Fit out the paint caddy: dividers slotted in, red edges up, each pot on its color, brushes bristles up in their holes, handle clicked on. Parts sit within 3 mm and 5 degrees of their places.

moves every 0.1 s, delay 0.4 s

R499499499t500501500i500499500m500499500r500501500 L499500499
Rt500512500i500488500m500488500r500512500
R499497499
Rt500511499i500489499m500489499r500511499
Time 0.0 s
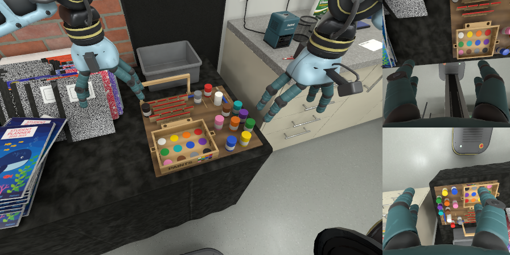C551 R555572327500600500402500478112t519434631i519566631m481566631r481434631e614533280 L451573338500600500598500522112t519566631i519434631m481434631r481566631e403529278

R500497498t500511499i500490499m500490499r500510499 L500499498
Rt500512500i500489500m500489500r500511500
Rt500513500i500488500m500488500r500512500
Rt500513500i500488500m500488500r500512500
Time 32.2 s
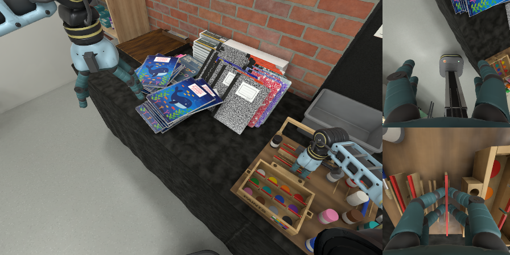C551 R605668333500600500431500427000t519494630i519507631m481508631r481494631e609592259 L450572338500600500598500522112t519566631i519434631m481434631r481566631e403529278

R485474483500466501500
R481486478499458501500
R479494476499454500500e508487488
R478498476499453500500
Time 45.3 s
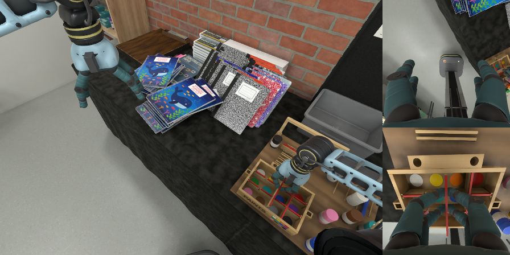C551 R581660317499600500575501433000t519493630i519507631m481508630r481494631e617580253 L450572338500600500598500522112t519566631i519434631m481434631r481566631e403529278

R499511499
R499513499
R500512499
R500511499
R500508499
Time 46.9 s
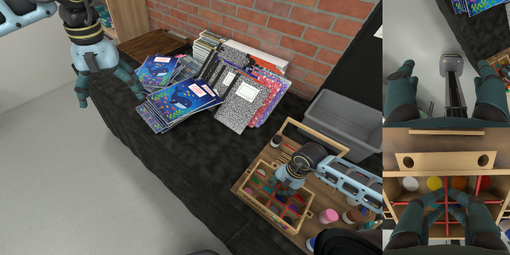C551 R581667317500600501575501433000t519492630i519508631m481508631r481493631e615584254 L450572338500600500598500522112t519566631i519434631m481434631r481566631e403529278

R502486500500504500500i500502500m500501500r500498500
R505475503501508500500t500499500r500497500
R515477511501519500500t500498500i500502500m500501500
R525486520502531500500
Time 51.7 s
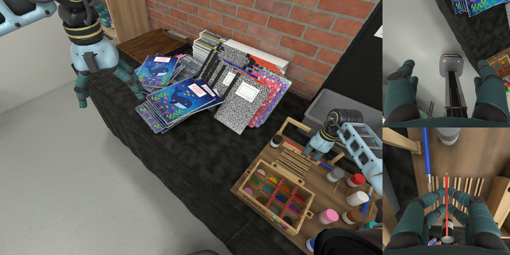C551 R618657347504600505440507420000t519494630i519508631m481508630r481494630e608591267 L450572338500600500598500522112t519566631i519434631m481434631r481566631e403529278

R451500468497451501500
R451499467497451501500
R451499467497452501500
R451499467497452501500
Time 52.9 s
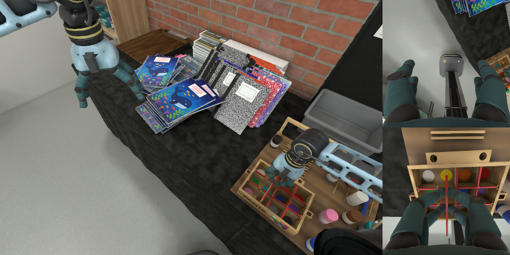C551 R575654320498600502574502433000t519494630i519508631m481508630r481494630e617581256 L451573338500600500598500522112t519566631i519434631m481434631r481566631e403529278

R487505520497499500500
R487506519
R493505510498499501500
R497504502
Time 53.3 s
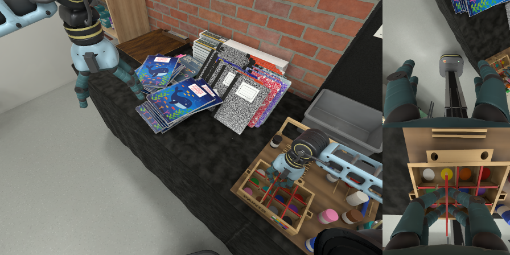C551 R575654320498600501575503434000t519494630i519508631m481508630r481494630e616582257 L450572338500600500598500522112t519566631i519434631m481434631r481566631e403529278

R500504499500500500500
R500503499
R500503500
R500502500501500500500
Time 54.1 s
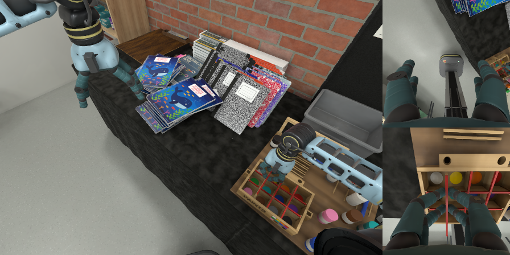C551 R572658326497600498576501434000t519494630i519508631m481508630r481494630e612588262 L450572338500600500598500522112t519566631i519434631m481434631r481566631e403529278

R499501498
hold
hold
R499503499
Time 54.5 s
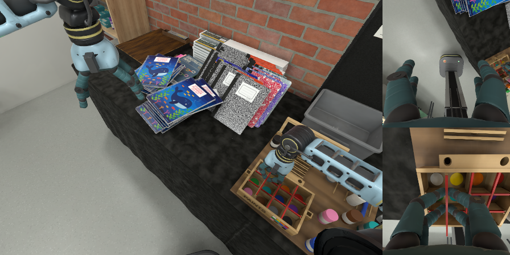C551 R571660326498600500576501435000t519494630i519508631m481508630r481494630e611588262 L451573338500600500598500522112t519566631i519434631m481434631r481566631e403529278

R499507499501500499500
R499511499
R499513499
R499513499
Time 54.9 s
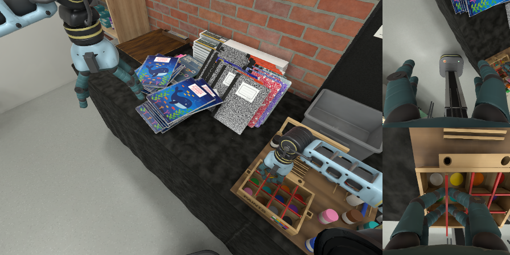C551 R571660325499600500576501435000t519494630i519508631m481508630r481494630e611588262 L450573338500600500598500522112t519566631i519434631m481434631r481566631e403529278

R500511499
R500508499
R500505499
hold
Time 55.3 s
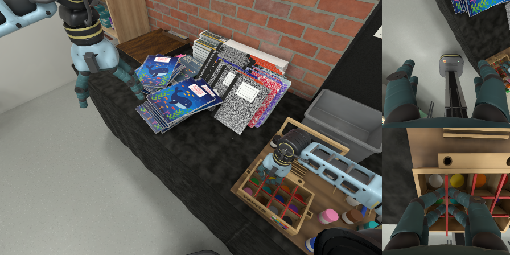C551 R571664326500600501576501435000t519494630i519508631m481508630r481494630e610591262 L450573338500600500598500522112t519566631i519434631m481434631r481566631e403529278

hold
hold
Rt500510495i500484492m500484492r500514492
Rt500501500i500501500m500499500r500499500
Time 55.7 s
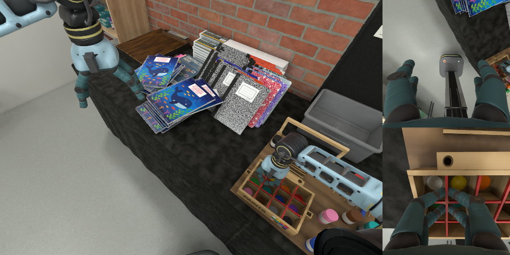C551 R571667326500600501576501435000t519494630i519508631m481508630r481494630e609591262 L450573338500600500598500522112t519566631i519434631m481434631r481566631e403529278

Rt500498500i500502500m500502500r500498500
Rt500496500i500504500m500504500r500497500
Rt500489500i500510500m500511500r500490500
Rt500484500i500515500m500516500r500484500
Rt500488500i500511500m500511500r500487500
Ri500505500m500505500r500493500
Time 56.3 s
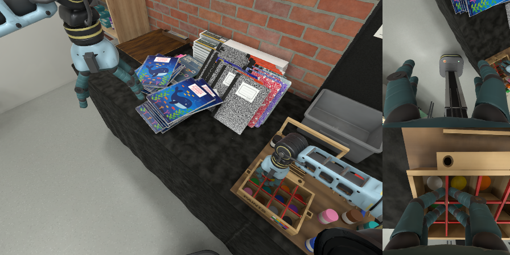C551 R571667326500600501576501435004t519491631i519511631m481510631r481491630e609591262 L450573338500600500598500522112t519566631i519434631m481434631r481566631e403529278

hold
hold
R502491499
R508476499
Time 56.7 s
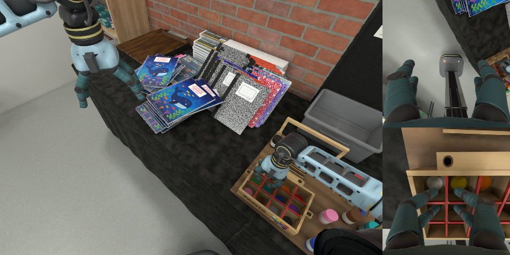C551 R571667326500600501576501435031t519477631i519523631m481523631r481477631e609591262 L451573338500600500598500522112t519566631i519434631m481434631r481566631e403529278

R522469498
R541474497500501500500e520469491
R555485497
R563493497
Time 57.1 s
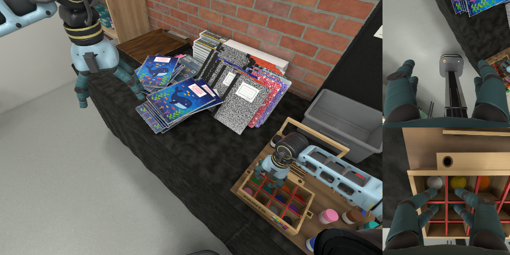C551 R573664325500600501576501435031t519476631i519523631m481523631r481477631e611589261 L451573338500600500598500522112t519566631i519434631m481434631r481566631e403529278

R565496498
R565498497e505490486
R566499497e502497488
R566500496
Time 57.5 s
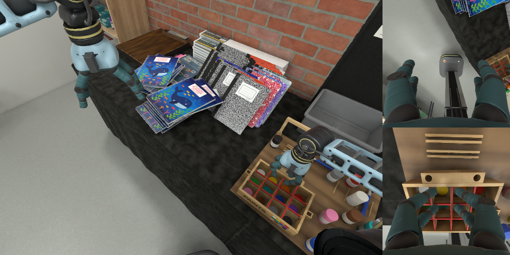C551 R590658325499600501575501434031t519476631i519523631m481523631r481477631e618578257 L450572338500600500598500522112t519566631i519434631m481434631r481566631e403529278

R567500496
R567499497
R567499497
R566499497
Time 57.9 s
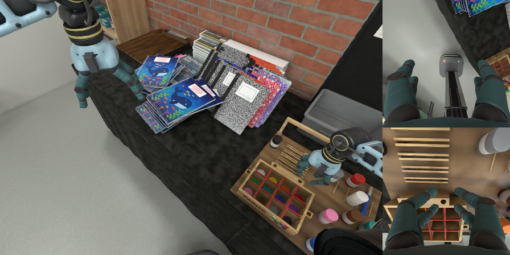C551 R613657325499600501575501434031t519476631i519523631m481523631r481477631e619575252 L450573338500600500598500522112t519566631i519434631m481434631r481566631e403529278

R565499497499500498500
R565500497
R553499497
R531499498
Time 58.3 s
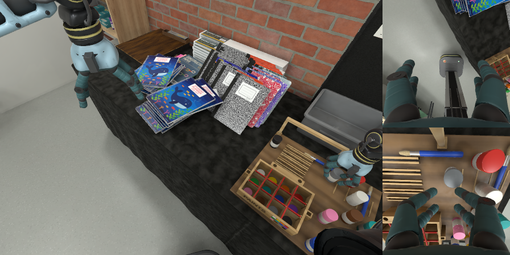C551 R637657324499600501575502434031t519476631i519523631m481523631r481477631e619574254 L450572338500600500598500522112t519566631i519434631m481434631r481566631e403529278

R511499498
R502499498500500499500
hold
R499499498
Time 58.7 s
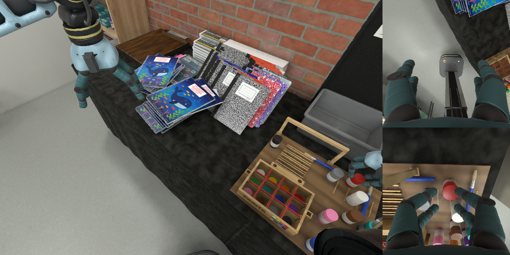C551 R656657323499600500575501434031t519476631i519523631m481523631r481477631e618574263 L450572338500600500598500522112t519566631i519434631m481434631r481566631e403529278

R499505498t500511500i500489500m500489500r500511500
R499515498t500504499i500493498m500495499r500505499
R499519499t500503500i500496500m500497500r500503500
R499514500t500504500i500495500m500496500r500504500
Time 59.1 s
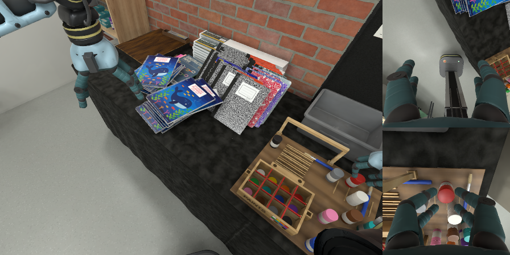C551 R657657323500600500575500434031t519476631i519523631m481523631r481477631e618574263 L450572338500600500598500522112t519566631i519434631m481434631r481566631e403529278

Rt500499501i500501501r500498501
Rt500498500i500501500m500499500
R499493498t500505498i500490496m500492497r500509497
R499480498t500513495i500481492m500484493r500518493
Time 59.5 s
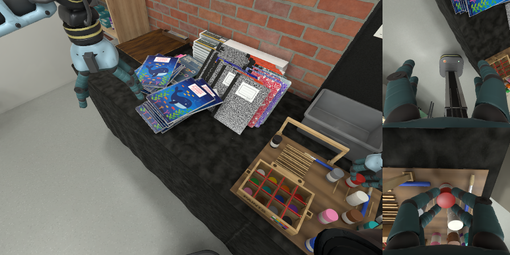C551 R657663323500600500575500434019t519482631i519517631m481517631r481482631e616578265 L450572338500600500598500522112t519566631i519434631m481434631r481566631e403529278

R493467497i500483493e510482479
R481458494e511483469
R467459491t500511496i500482492m500484493r500517493e507493462
R455468487t500512496i500480491m500482492r500519492
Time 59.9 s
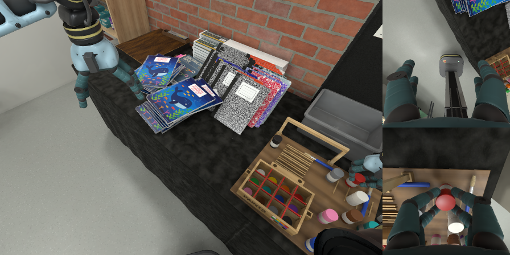C551 R657661323500600500575500434015t519484630i519515630m481514630r481484631e617577264 L450572338500600500598500522112t519566631i519434631m481434631r481566631e403529278

R447480484t499513494i500478489m500480490r500521490
R443490483
R440495483i500478489e490519471
R438498483m500481491e489520475
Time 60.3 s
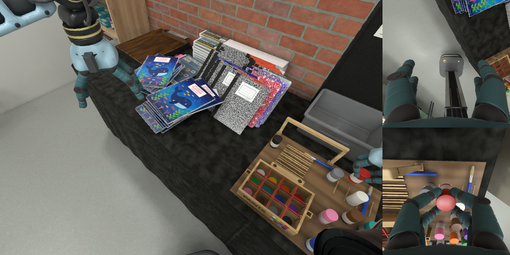C551 R647648321500600500575500434013t519486630i519514630m481513630r481485630e620573252 L450572338500600500598500522112t519566631i519434631m481434631r481566631e403529278

R438498484
R438499484
R440504484
R444511485
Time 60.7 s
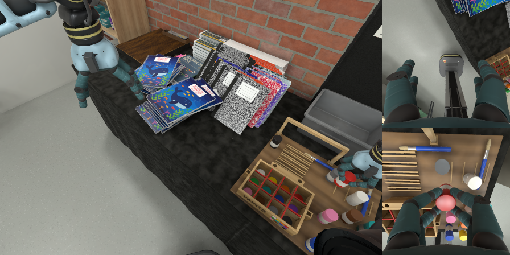C551 R627645316501600500575499434012t519486629i519514630m481513630r481485630e617578240 L450572338500600500598500522112t519566631i519434631m481434631r481566631e403529278

R456513488
R474509493
hold
hold
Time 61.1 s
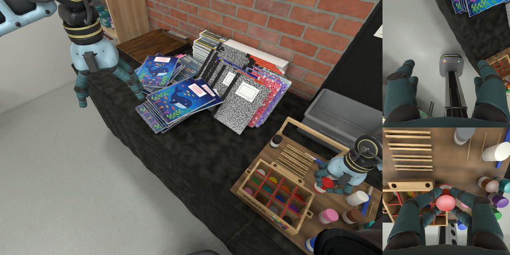C551 R606647310501600500575499434012t519486629i519514630m481513630r481485630e615580235 L450572338500600500598500522112t519566631i519434631m481434631r481566631e403529279

hold
R499499499
R499507499
R499521499498500501500
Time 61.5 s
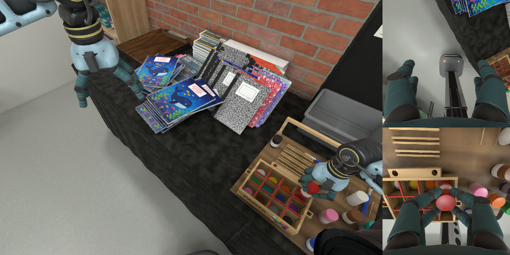C551 R600649309500600500575500434012t519486629i519514630m481513630r481485630e615581235 L450572338500600500598500522112t519566631i519434631m481434631r481566631e403529279

R500529499497500501500
R500528499
R500521499
R499513499
R499507498
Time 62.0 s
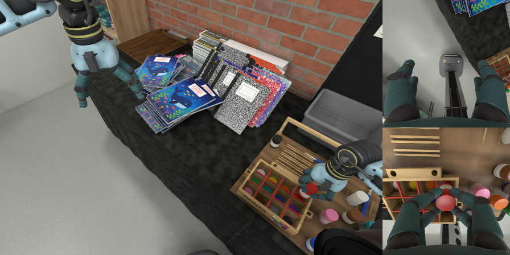C551 R600654309499600498575499434012t519486629i519514630m481513630r481485630e615582237 L450572338500600500598500522112t519566631i519434631m481434631r481566631e403529279

hold
hold
hold
Rt499509497i501483493m501485494r501516494
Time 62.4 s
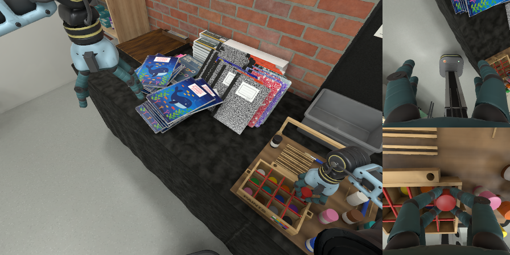C551 R600661309499600497575499434012t519486629i519514630m481513630r481485630e614583238 L450572338500600500598500522112t519566631i519434631m481434631r481566631e403529278

Rt500503499i500494498m500495498r500505498
Rt500499500i500501500m500501500r500499500
Rt500497500i500503500m500503500r500497500
Rt500495500i500504500m500505500r500496500
Rt499493500i500507500m500508500r500494500
Rt499493501i500508500m500509500r500493500
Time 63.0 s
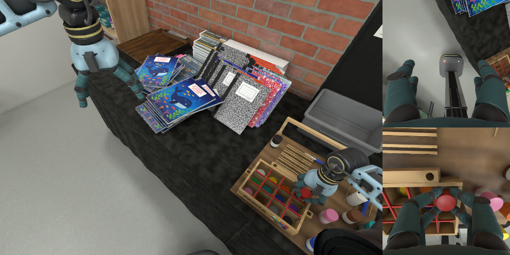C551 R600662309499600497575499434014t519485630i519515630m481514630r481484630e614584238 L450572338500600500598500522112t519566631i519434631m481434631r481566631e403529279

Rt499497501i500504500m500505500r500496500
R499497499t500499501m500502501r500499501
R500485499i500501501
R503473498
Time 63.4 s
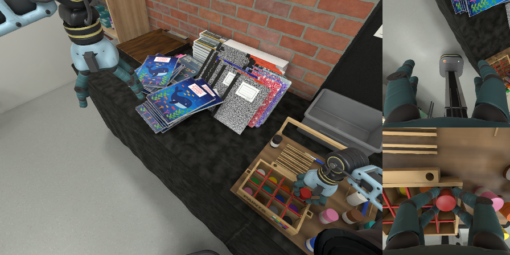C551 R600662309499600497575499434026t519479630i519521631m481520630r481479630e614584238 L450572338500600500598500522112t519566631i519434631m481434631r481566631e403529279

R516472491e498495483
R532479482501500500500e490504473
R545489475e483511468
R551496472501500499500e481514470
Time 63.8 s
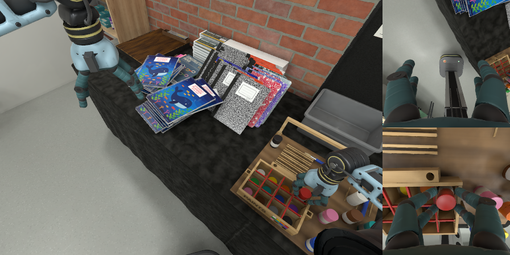C551 R600659309499600497575499434031t519476631i519523631m481524631r481477631e615582237 L450572338500600500598500522112t519566631i519434631m481434631r481566631e403529278

R553499471e480516477
R552502471e485510482
R549509473501500499500
R543516476
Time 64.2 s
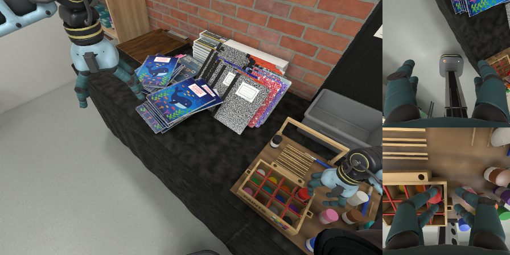C551 R612652303499600499575500434031t519476631i519524631m481524631r481477631e610585227 L450572338500600500598500522112t519566631i519434631m481434631r481566631e403529279

R529514483
hold
hold
hold
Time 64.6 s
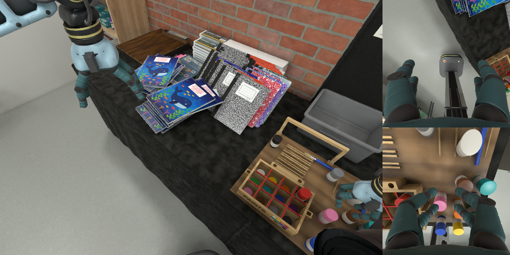C551 R630654294499600500575501434031t519476631i519524631m481524631r481477631e606587222 L450572338500600500598500522112t519566631i519434631m481434631r481566631e403529279

hold
R501511499500500499500t500506500i500494500m500494500r500506500
R502520499t500511500i500489500m500489500
R501519499t500507500i500494500m500493500r500506500
